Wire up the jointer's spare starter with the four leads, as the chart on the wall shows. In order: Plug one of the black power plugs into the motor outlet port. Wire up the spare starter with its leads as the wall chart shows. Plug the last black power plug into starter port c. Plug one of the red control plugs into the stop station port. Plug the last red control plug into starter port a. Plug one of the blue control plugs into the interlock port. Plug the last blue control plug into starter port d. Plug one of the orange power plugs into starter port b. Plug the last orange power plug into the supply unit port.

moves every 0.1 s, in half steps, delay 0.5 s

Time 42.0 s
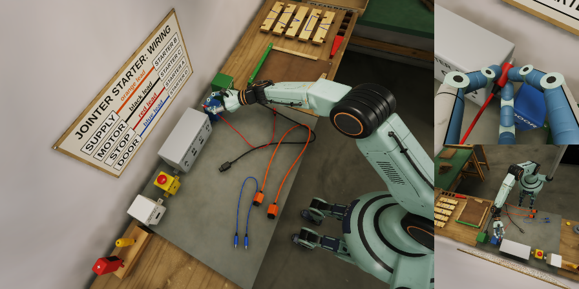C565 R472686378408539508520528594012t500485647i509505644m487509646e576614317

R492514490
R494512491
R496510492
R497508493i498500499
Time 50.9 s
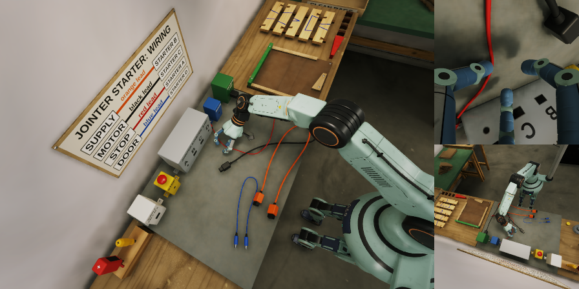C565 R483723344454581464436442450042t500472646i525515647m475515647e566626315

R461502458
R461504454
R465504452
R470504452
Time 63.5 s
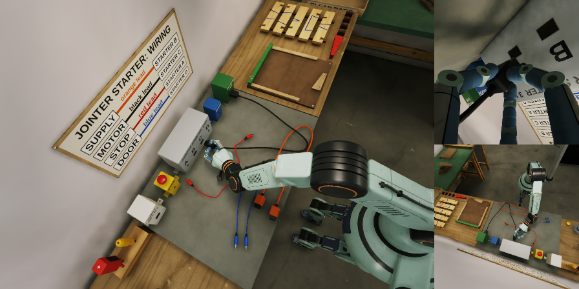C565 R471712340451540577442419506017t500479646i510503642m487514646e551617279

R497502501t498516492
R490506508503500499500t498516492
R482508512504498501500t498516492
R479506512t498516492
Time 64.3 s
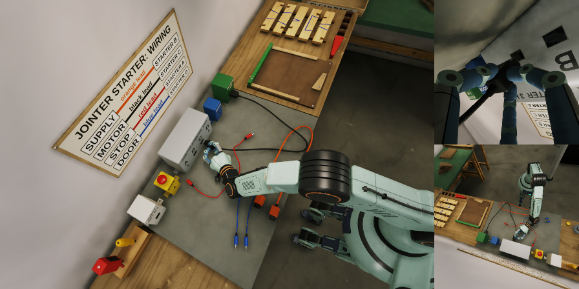C565 R470714341453534581443418502017t500479646i510503642m487514646e549622279

R496518509492500504500t498516492i496499499m516482488
R495520511492500502500t498517492
R494520513492500502500t498518492m515480488
R489516512t500516493i488497494m515482490
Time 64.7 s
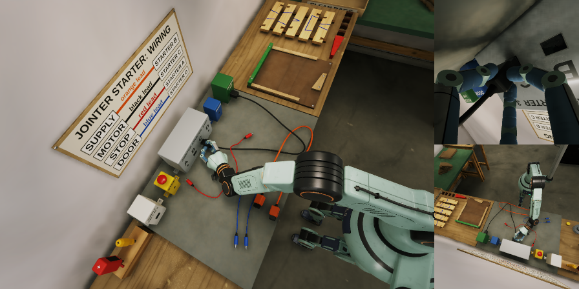C565 R466715343452533581444417501017t500479646i510502642m487513645e548625280

R488512514
R490510510
hold
hold
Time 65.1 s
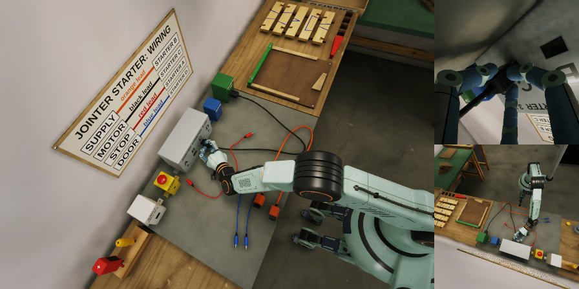C565 R466717344451535580447416504019t500479646i511502642m489516645e548626281

hold
hold
R498506506t500513494i491499496m514485491
R499504502t500504497i501504500m504491496
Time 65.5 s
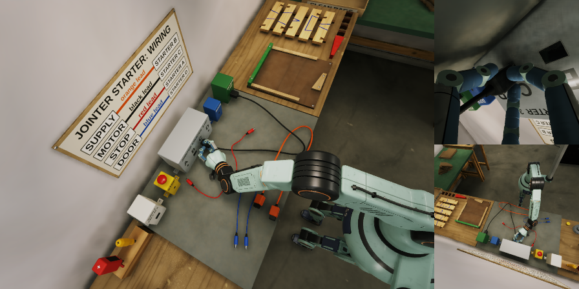C565 R464717344451535580447415505019t500479646i510502642m489518645e547627281

R500504500t500494500i512511504m492498500
Rt500490501i516513505m487501502
R504502498493500503500t500490501i515510504m485501502
R512498496490502508500m487501502
R522492493482504512500t500498500i503502500m492497500
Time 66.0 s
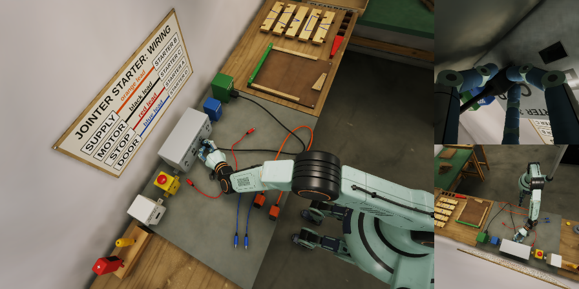C565 R464717344451535580447415505019t500479646i510503642m489519645e547626281

R527490489476504517500m497496500
R526490491474504521500t500501500m500497500
R521492495472506522500
R513494499471506521500m501500500
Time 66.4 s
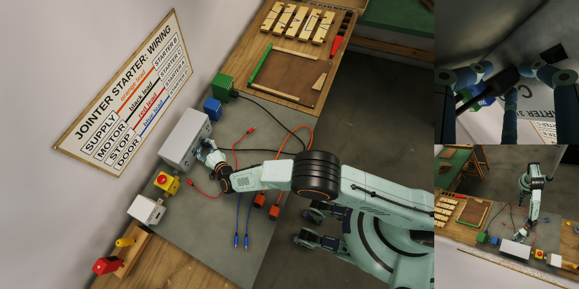C565 R465718344450537579448415508044t500469647i525515646m477519647e548625282

R509494501471506521500m501500500
R506494502471506521500
R506494502471506521500
R505492503471504524500
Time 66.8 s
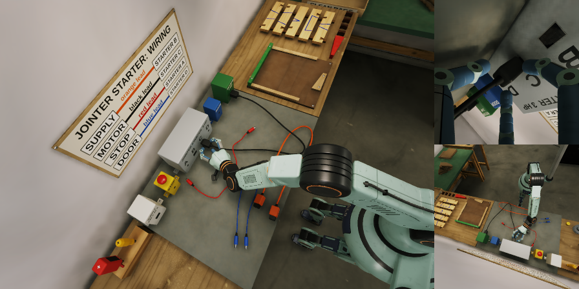C565 R470716342448544573460411525047t500469647i527516646m472516647e552617283

R505494503472504522500t500505500i496497500m505497500
R505492503471506521500
R503490502471506521500t500505500m505497500
R504492505470506523500t500505500i496498500m505497500
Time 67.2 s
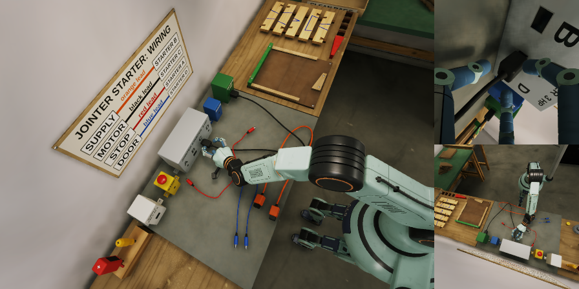C565 R472715342443550565477414546046t500469647i527516646m473515647e556612285

R504494505471504524500t500510500i491495500m509495500
R502494504472504522500t500511500i490494500m509495500
R502494504471506521500t500505500i496498500m505497500
R502498504471506521500t500505500i495497500m505497500
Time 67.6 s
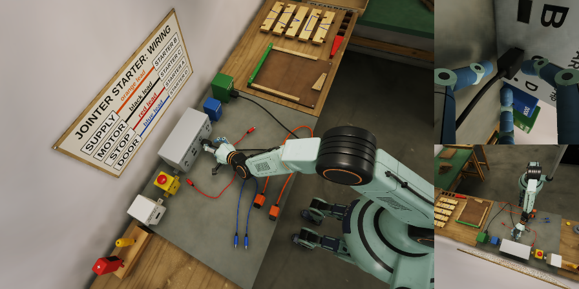C565 R472713342437553556492423564038t500473647i524514646m477513647e560608288

R504500505472506522500t500505500i496498500m505497500
R502502504480504515500t500505500
R501500503488502511500t500501499m502499499
R498500499494500505500t500508496i490494495m511494494
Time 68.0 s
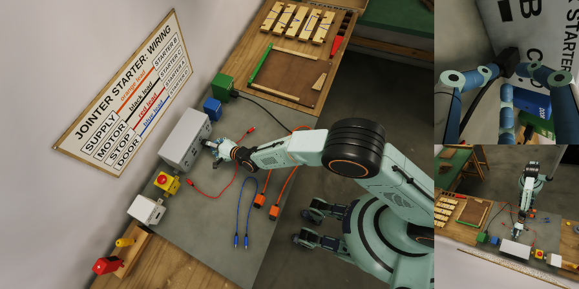C565 R473712343430554547506439579018t500484647i515509647m485508647e562606291

R500500500t500501500i497498500m501499500
Rt500507497i491495495m509495495
R500500500t500508496i490494493m511494493
Rt500498501i501501501m498501501
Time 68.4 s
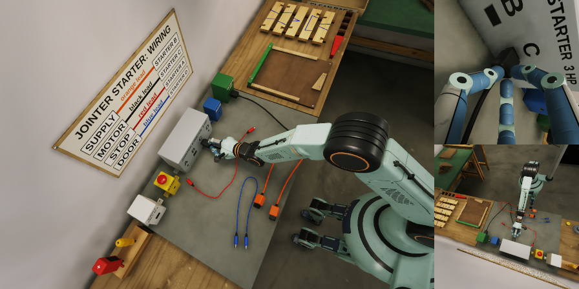C565 R473712344425552541516455588008t500489647i512507647m490506647e564607294

R497506501
R495510504
R494510505
R493508507501502503500
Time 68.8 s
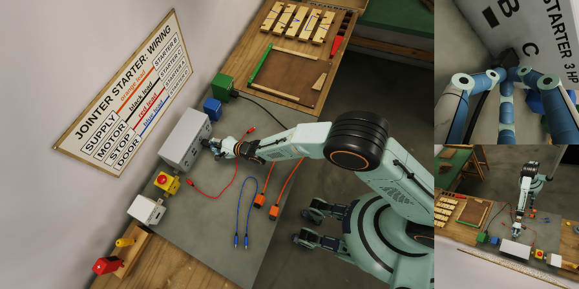C565 R473711344424552540517457589000t500493645i506504645m494503645e564607294

R491504506
R483500507500500500500
R478500511
R474500513m498501501
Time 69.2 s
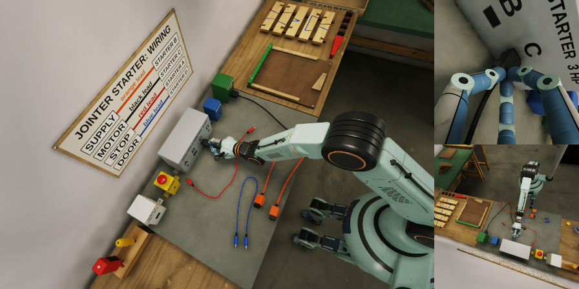C565 R472713344424552540517457589003t500490646i508505646m492505646e563608295

R470502516t500501500
R473502515t500502500m498502502
R470502516t500504498i495497497m503499499
Rt500510495i487492492m511494494
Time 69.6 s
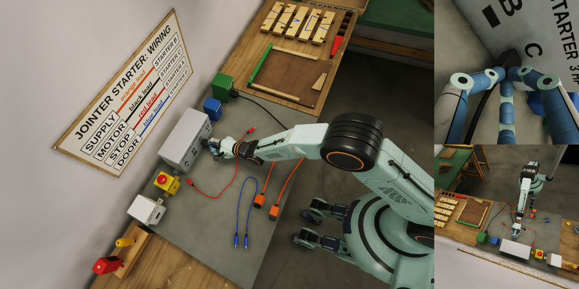C565 R472713344424552540517457589004t500489646i508505646m492504646e562609295

Rt500516491i480488486m518490488
Rt500522487i476487480m524487481
R474500513t500523486i475486478m526486479
R480500511t500519490i479489483m521489485
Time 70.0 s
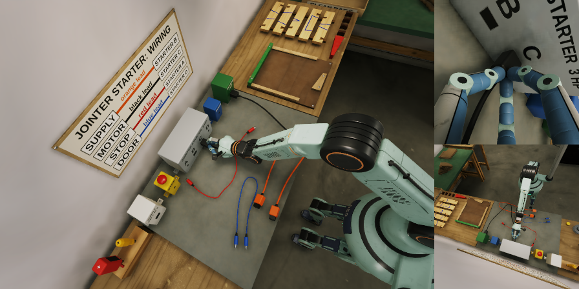C565 R471713345425553539517458589003t500489646i508505646m493504645e562610295

R488500506t500514493i483491488m516492490
R496500502t500510495i488494492m511495494
R503500499t500508496i490496494m508496495
R504500498t500503498i495499497m504499498
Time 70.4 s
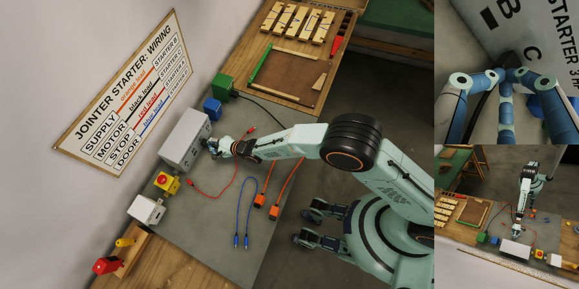C565 R470713345425553539516457589000t500491644i505502644m495502643e562610295

Rt500494500i505504500m495504501
Rt500489502i512508502m489508503
R503500499t500489502i512508502m489507503
R509494497
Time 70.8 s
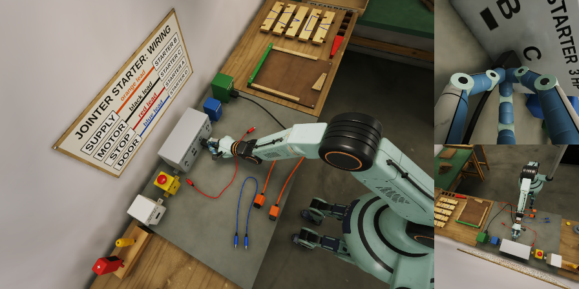C565 R471713345424552540517457589000t500491645i505502644m494502644e562609295

R518484491
R531474483m498501500
R539470479
R535474481
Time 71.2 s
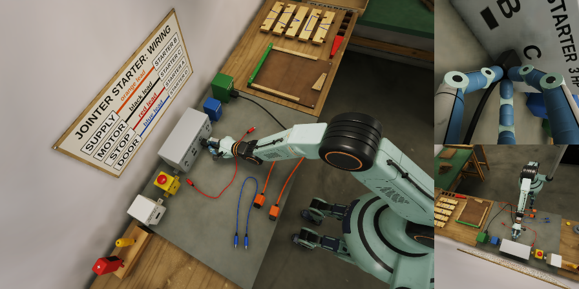C565 R471713345424551540518457589018t500482646i514508646m486508646e562609295

R527480485
R515490493
hold
hold
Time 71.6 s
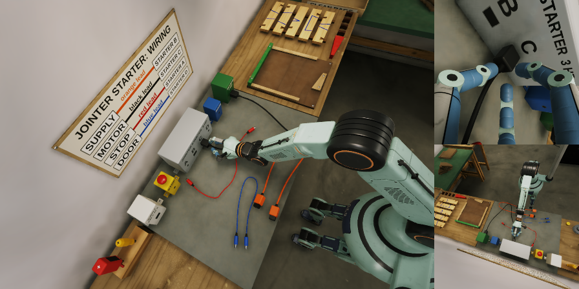C565 R477708341424551540518457589026t500479647i518511647m482510647e566603293

hold
R490494486498502499500t500501500i499500500
R477490470498506496500
R460484448496510492500
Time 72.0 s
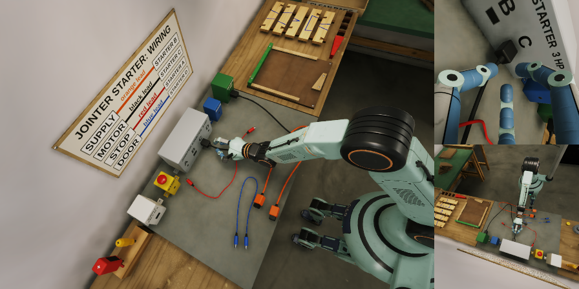C565 R481706340424551540518457589026t500479647i518511647m482511647e569599292

R449482430492512490500
R443486421491514489500
R446494424492514490500
R450500429491512492500
R450502431491512492500
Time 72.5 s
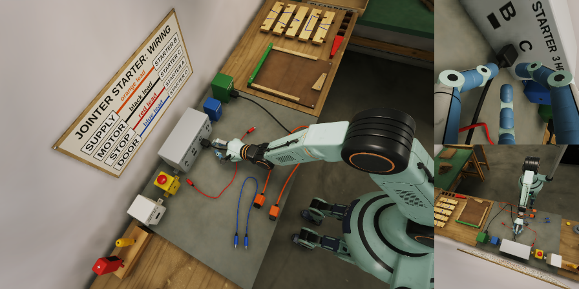C565 R478705335426553542520458588025t500480647i518511647m482511647e568598287

R449508433492512490500
R449522433492512490500
R452540435492514490500
R454554436492514490500
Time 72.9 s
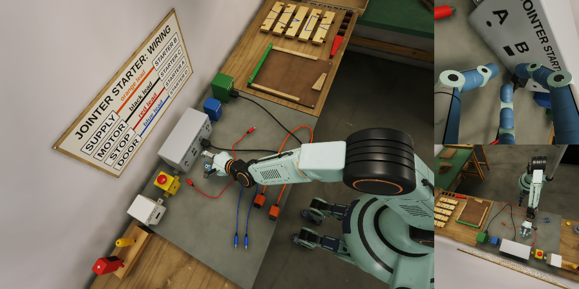C565 R467702319435561545525461589025t500480647i518511646m482511647e563599276

R465548452494510491500
R477532470495506494500
R490514486497504498500
hold
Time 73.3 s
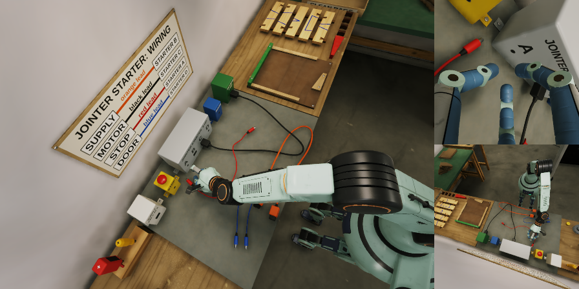C565 R456706304444568547531464588025t500480647i518511646m482511647e555607268

hold
hold
hold
hold
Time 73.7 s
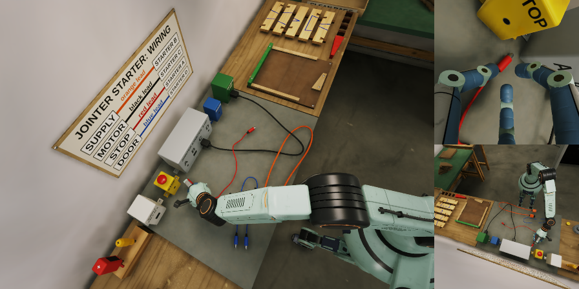C565 R450715295452573548535466587025t500480647i518511646m482511647e549615264

R498510510500498500500
R495520521
R491530530500496500500
R490534532500494500500
R492530526
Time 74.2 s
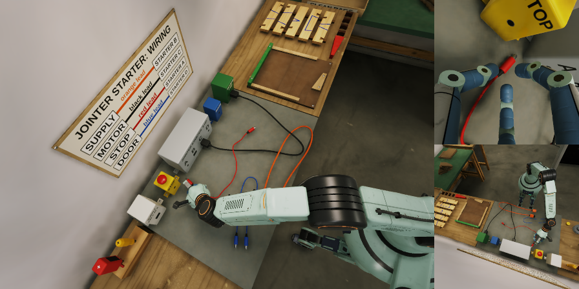C565 R450715295452573548535466587025t500480647i518511646m482511647e549615264

R491524516
R492518509
R494516505
R497508505
